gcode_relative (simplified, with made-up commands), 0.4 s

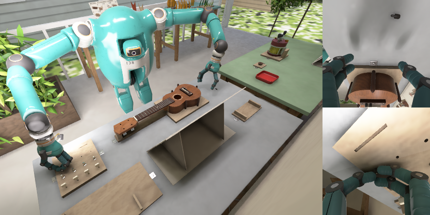R 502 -565 13, 24 -14 -96, 50 86 0, 0, tips 0 -9 129, 12 10 130, -12 4 128. L 433 341 58, 2 -30 -95, 100 5 0, 89, tips 0 54 145, 12 -53 147, -12 -53 147. Base. Camera 1004 -347 646, -63 37 -68, 54 84 -3

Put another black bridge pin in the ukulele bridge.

T1 G91 G1 X-0.1 Y0.0 Z2.1
T2 G91 G1 X0.0 Y0.0 Z0.0 A0.0 B0.0 C0.0 S89.3
